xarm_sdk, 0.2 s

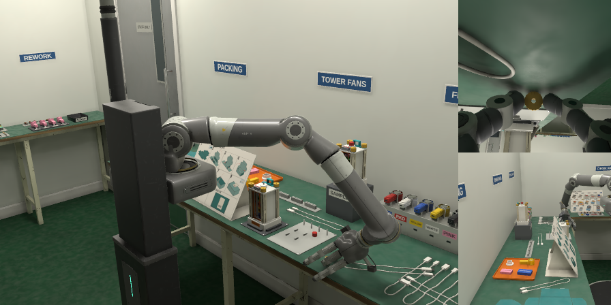R 424 -362 22, 0 71 -71, -100 -1 0, 21, tips 0 -24 176, 30 96 175, 0 20 178, -30 97 175. Base. Camera -709 -1259 881, 59 75 -31, 78 -63 -4
arm.set_servo_cartesian([424.5, -361.8, 22.1, -179.6, 45.0, -89.4])
arm.set_gripper_position(116)
arm.move_thumb(0.0, -24.2, 175.7)
arm.move_index(30.3, 96.4, 174.9)
arm.move_middle(0.0, 19.8, 177.9)
arm.move_ring(-30.3, 97.2, 174.8)
base.move(0.0, 0.0, 0.0)

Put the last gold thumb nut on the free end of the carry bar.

arm.set_servo_cartesian([424.5, -361.8, 22.1, -179.6, 44.9, -89.5])
arm.set_gripper_position(149)
arm.move_thumb(0.0, -27.2, 175.7)
arm.move_index(30.3, 100.3, 172.9)
arm.move_middle(0.0, 23.4, 178.0)
arm.move_ring(-30.3, 100.4, 173.0)
base.move(-0.2, 0.0, 0.0)
